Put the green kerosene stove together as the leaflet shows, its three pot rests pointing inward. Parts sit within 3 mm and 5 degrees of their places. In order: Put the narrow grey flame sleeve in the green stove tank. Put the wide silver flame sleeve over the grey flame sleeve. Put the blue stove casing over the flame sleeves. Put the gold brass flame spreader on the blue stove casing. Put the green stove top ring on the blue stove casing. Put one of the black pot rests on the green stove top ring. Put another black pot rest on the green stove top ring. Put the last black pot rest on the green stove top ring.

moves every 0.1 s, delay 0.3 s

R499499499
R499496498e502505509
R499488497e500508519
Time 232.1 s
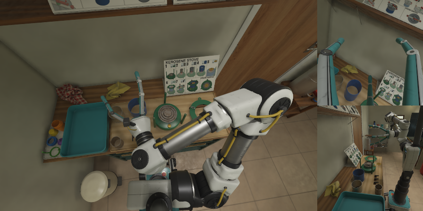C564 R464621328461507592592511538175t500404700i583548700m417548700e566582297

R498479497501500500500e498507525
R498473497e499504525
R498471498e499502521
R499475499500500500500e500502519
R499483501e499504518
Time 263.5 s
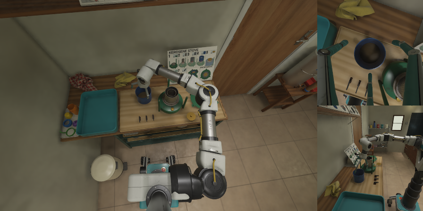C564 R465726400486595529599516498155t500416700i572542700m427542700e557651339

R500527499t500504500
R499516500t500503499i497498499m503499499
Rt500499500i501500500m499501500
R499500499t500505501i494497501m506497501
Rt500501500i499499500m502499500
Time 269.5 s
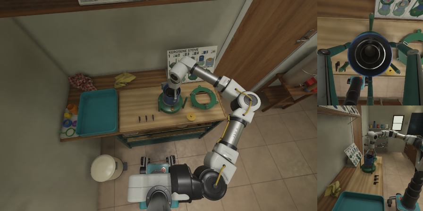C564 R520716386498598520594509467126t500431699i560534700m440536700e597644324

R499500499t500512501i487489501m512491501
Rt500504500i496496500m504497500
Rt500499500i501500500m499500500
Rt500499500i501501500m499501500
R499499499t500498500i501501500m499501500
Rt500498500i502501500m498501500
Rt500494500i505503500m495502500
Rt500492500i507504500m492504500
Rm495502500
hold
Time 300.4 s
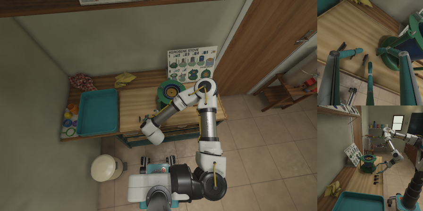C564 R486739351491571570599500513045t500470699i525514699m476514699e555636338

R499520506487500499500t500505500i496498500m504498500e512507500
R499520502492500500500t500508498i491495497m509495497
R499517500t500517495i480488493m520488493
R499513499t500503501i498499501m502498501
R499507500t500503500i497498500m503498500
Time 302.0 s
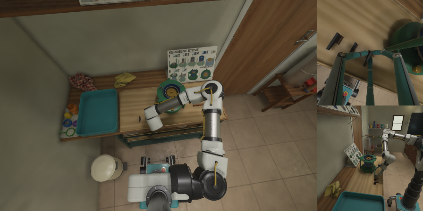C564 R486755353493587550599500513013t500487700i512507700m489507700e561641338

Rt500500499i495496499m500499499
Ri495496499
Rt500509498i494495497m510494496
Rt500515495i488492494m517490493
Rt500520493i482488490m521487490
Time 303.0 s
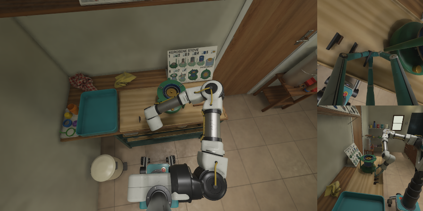C564 R486755353493587550599500513001t500491699i504504699m496504699e561641338

R499495499
R499491499
R499486499
R500481499500499499500i483486490
R500473500500497498500
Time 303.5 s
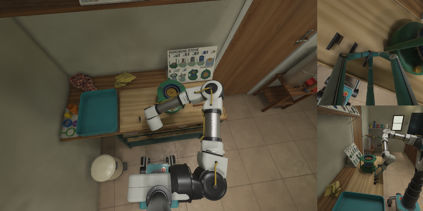C564 R486754353493587550599500513001t500491699i504504699m496504699e561640338

R499463500500493496500e507469491
R499453500500488493500
R500446502501484491500
R501444504501481490500
R501445506501480490500i484485491m516485492
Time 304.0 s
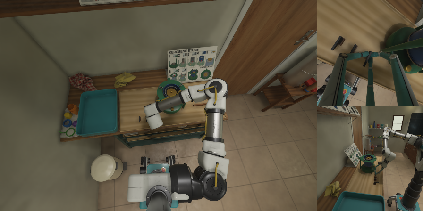C564 R486745353493587549599498516001t500491699i504504699m496504699e563634336

R502448509501480489500
R503450513501480489500e520471480
R505454517501480489500
R507458522501480489500
R509465529501480489500
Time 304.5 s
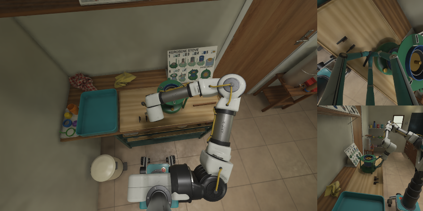C564 R487720356493587549588483545001t500490699i504503699m496503699e571614327

R512471536501480490500
R514480542501480490500
R516487546502480490500
R516494549502480489500e512513502
R516498551502481490500e509513503
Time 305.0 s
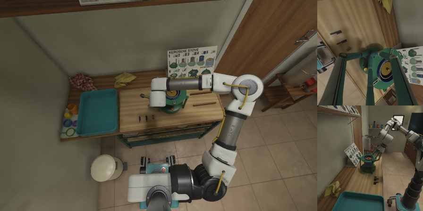C564 R491705367492588547569471566001t500490699i504503699m496503699e579610322

R515500545502484492500t500519493i485485491m515485492
R512500536502488494500
R508499522501492496500
hold
hold
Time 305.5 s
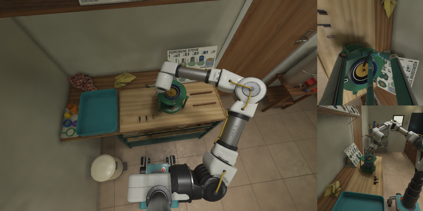C564 R498702389491588546541461582001t500490699i504503699m496503699e584616322

R498498499501500500500
hold
Rm514485492
hold
hold
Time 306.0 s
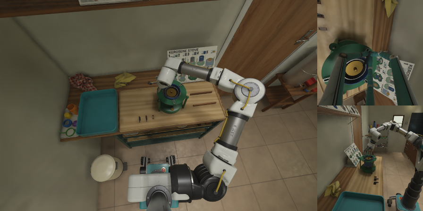C564 R500702394491588546536459584001t500490699i504503699m496503699e584617323

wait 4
R498502498499499499500t500519492i486485491m513485492
R496505498498498499500
R496508498
R497507499498499500500
R499504501494499502500
R499500503488500505500i486485492m512486493
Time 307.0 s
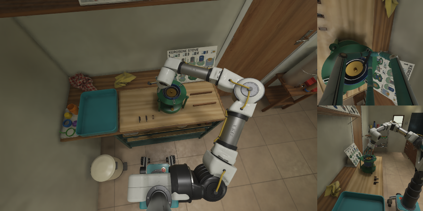C564 R499703394491588546535460585001t500489699i504503699m496503699e583617323

R500499507483500507500
R499500508481500508500
R501500508481499511500
R503500507483499514500
R506502505487499517500
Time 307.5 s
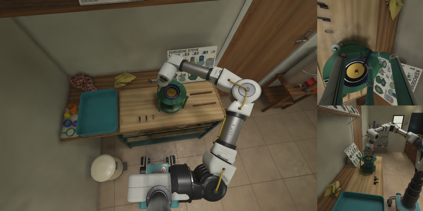C564 R498705394487593535536472589001t500489699i504503699m496503699e584622326

R508504503492499519500
R508505500498499517500
R507504499502500514500
R503502498
R501500498501500504500
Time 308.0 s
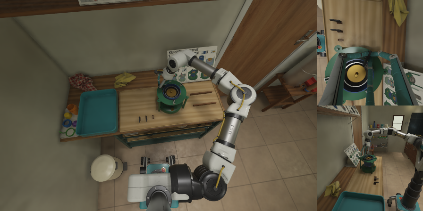C564 R499707396464593511537503593001t500489699i504503699m495503699e592638326

Rt500520492i487485492m511485494
R499499499
hold
hold
R499500499
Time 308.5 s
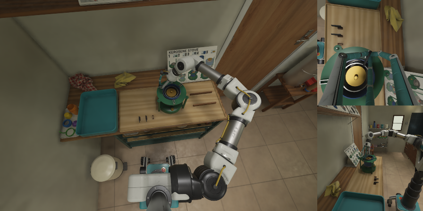C564 R500708396455588513536505593001t500489699i504503699m495503699e597641324

R500502499
R500503499
R500502500t500515494i490489494m508489495
Rt500505498i497496498m503496498
Rt500499500i501500500m499500500
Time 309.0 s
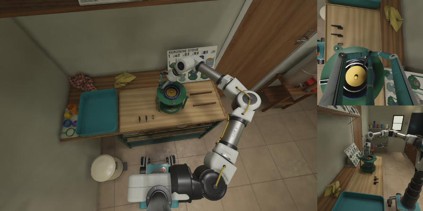C564 R500708396455588513536505593001t500489699i504503699m495503699e597642324

Rt500499500i501501500m499501500
Rt500499500i501501500m498501500
Rt500499500i502501500m498501500
Rt500495500i507503500m493503500
R499499498t500490500i511506500m489506500
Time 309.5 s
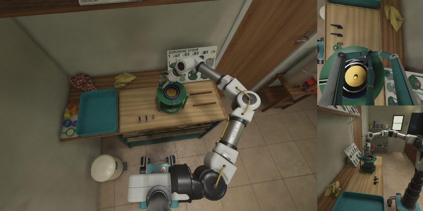C564 R501709396455588513536505593006t500486699i506504699m494504699e597642324

Rt500492500
Rt500498500
Rt500502500
hold
hold
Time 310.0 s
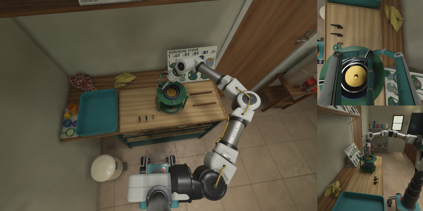C564 R501709396455588513536505593029t500477699i517510699m483510699e597642324

hold
R500498500t500496500i504502500m497502500
R500496501
R500488501
R498478499501501500500t500498500i502501500m496502500
R494467492502505499500t500498500i502501500e502478494
R489462482502510498500t500497500i503502500m497502500
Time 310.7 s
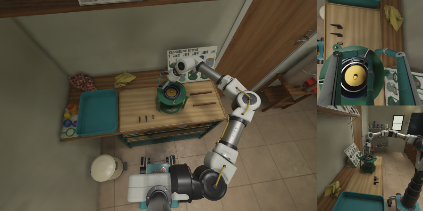C564 R501708396455588513536505593035t500475699i521512699m480512699e597642324

R481470467503516498500t500497500i503502500m497501500
R474486455504519498500t500497500m498501500
R470502450505521499500t500496500i503502500m497502500
R470512450506522499500e490466493
R471518453506523500500t500496500i504502500m496502500e482466497
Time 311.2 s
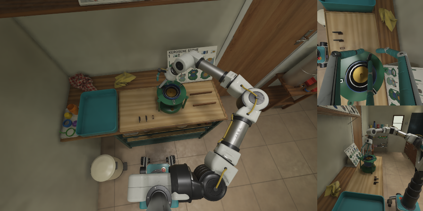C564 R497696390459589521548501588044t500472699i524514699m475514699e597633321

R473522455506523501500e473466501
R475525457506522502500t500497500i504502500m496502500
R476528460507522503500t500498500
R477531461508522504500t500498500
R477534463508522505500
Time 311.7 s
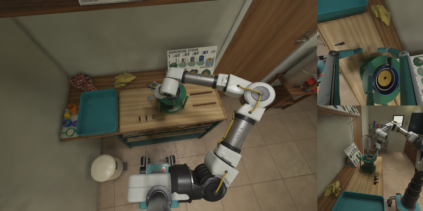C564 R486703371470586542574494567054t500466699i529517699m471517699e592618319

R478537464509521506500
R479540466510520507500
R481545468511520508500
R482547471510519508500e423545524
R486545477509515507500e434547518
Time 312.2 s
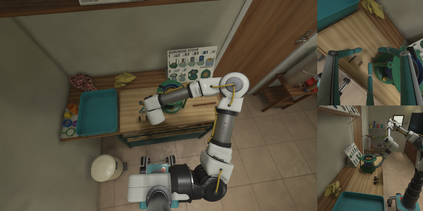C564 R477719355482577561593493536059t500464699i531518699m469518699e562614329

R489537483507511506500e450540511
R494523490505507504500e471527506
Re488515503
hold
hold
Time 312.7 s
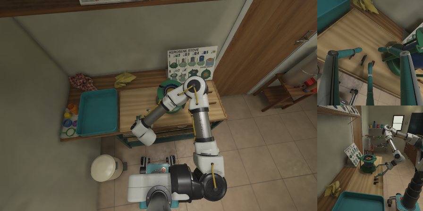C564 R473735347488568573599499517059t500464699i531518699m469518699e538629336

hold
hold
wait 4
R500505504496500499500t500505500i496498500m504498500
R500510508491500498500t500508500i493496500m507496500
R501516512486500497500t500512500i490494500m510494500
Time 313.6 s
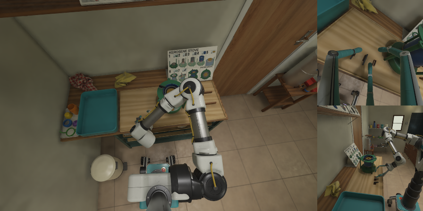C564 R472737347489566574599500515059t500464699i531518699m469518699e535633337

R500519511483500497500t500502500i497498500m503498500
R499520510482500498500t500508498i490494497m510494497
R499521508483500498500t500503500i497498500m503498500
R499520506487500499500t500505499i495497499m505497499
R499520503492500499500t500499501i502501502m498501502e506511503
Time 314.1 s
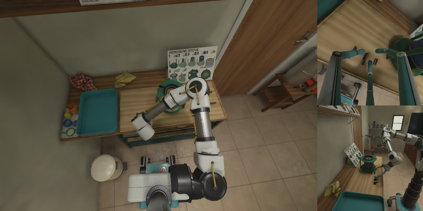C564 R473745351492580560599499514037t500474699i521512699m479512699e544635338

R499517501496500500500t500503501i498499501m502499501
R499513499m502499501
R499507499t500501499i497499499m503499499
Rt500508498i490494497m510494497
Rt500501500i499500500m501500500
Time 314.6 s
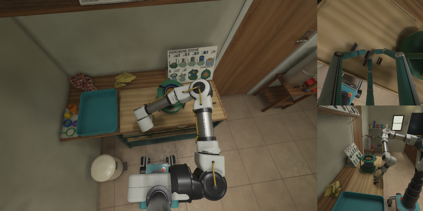C564 R473754352493587549599500514026t500480700i517510699m483510699e547639339

Ri502501501m498501501
hold
Rt500502501i499499501m501499501
Rt500504500i497498500m503498500
Rt500505500i496498500m504498500
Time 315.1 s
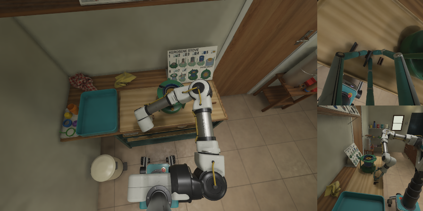C564 R473754352493587549599500514022t500482699i515509699m485509699e547640339

Rt500506500i496498500m504498500
Rt500505500i496498500m504498500
Rt500505500i496498500m504498500
Rt500500499i496497500m504497500
Ri496497500m500499500
